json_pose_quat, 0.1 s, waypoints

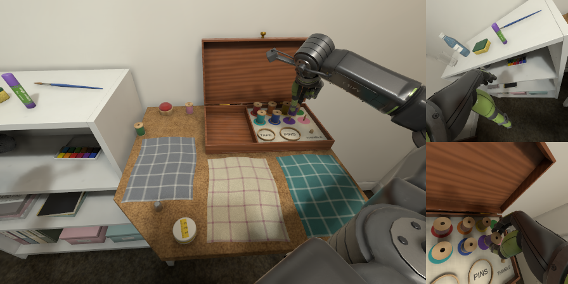R 410 -562 90, 0 0 -100, 41 -91 0, 23, tips 14 27 124, 24 64 126, 6 64 125, -10 42 56, -22 41 51. L 499 250 186, 0 0 -100, -100 0 0, 96, tips 15 12 123, 21 -106 124, 4 -106 125, -13 -107 122, -28 -104 102. Base. Head -31 43. Camera 92 -44 427, 62 -38 -68, -52 -85 0
{"right": {"position": [0.410, -0.562, 0.090], "rotation": [0.001, 0.978, 0.207, 0.001], "gripper": 0.023, "thumb": [0.014, 0.027, 0.124], "index": [0.024, 0.064, 0.126], "middle": [0.006, 0.064, 0.125], "ring": [-0.010, 0.042, 0.056], "little": [-0.022, 0.041, 0.051]}, "left": {"position": [0.499, 0.250, 0.186], "rotation": [0.001, 0.707, -0.707, -0.001], "gripper": 0.096, "thumb": [0.015, 0.012, 0.123], "index": [0.021, -0.106, 0.124], "middle": [0.004, -0.106, 0.125], "ring": [-0.013, -0.107, 0.122], "little": [-0.028, -0.104, 0.102]}, "base": [0.000, 0.000, 0.000], "head": [-0.547, 0.752]}

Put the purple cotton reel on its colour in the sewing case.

{"right": {"position": [0.410, -0.562, 0.080], "rotation": [0.005, 0.978, 0.207, 0.005], "gripper": 0.008, "thumb": [0.017, 0.045, 0.119], "index": [0.022, 0.055, 0.122], "middle": [0.006, 0.056, 0.121], "ring": [-0.009, 0.041, 0.057], "little": [-0.021, 0.041, 0.051]}, "left": {"position": [0.499, 0.250, 0.185], "rotation": [0.001, 0.707, -0.707, 0.000]}, "head": [-0.536, 0.756]}
